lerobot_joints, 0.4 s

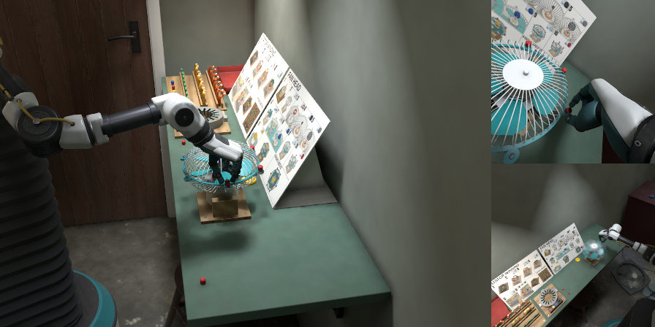R joints 16 55 76 44 -61 13, 472 -625 165, 0 0 -100, 92 -39 0, 6, tips 15 32 124, 16 61 125, 6 45 63, -10 43 56, -22 42 51. Torso joints 439. Base. Camera -88 -1585 848, 47 73 -50, 84 -54 -1
{"j1.pos": 15.5, "j2.pos": 54.5, "j3.pos": 76.4, "j4.pos": 43.8, "j5.pos": -61.2, "j6.pos": 13.4, "grip.pos": 6, "thumb_x.pos": 15.1, "thumb_y.pos": 31.9, "thumb_z.pos": 124.2, "index_x.pos": 16.3, "index_y.pos": 61.0, "index_z.pos": 125.4, "middle_x.pos": 6.5, "middle_y.pos": 45.0, "middle_z.pos": 62.6, "ring_x.pos": -10.1, "ring_y.pos": 43.4, "ring_z.pos": 55.7, "little_x.pos": -21.9, "little_y.pos": 41.6, "little_z.pos": 50.5, "t1.pos": 438.7, "forward.pos": 0.0, "left.pos": 0.0, "turn_left.pos": 0.0}

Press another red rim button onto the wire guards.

{"j1.pos": 15.6, "j2.pos": 55.5, "j3.pos": 77.3, "j4.pos": 44.5, "j5.pos": -62.0, "j6.pos": 13.9, "grip.pos": 9, "thumb_x.pos": 15.4, "thumb_y.pos": 29.9, "thumb_z.pos": 124.2, "index_x.pos": 15.3, "index_y.pos": 64.0, "index_z.pos": 125.4, "middle_x.pos": 6.5, "middle_y.pos": 44.9, "middle_z.pos": 67.9, "ring_x.pos": -10.0, "ring_y.pos": 42.2, "ring_z.pos": 60.9, "little_x.pos": -22.0, "little_y.pos": 40.5, "little_z.pos": 54.7, "t1.pos": 438.7, "forward.pos": 0.0, "left.pos": 0.1, "turn_left.pos": 0.0}
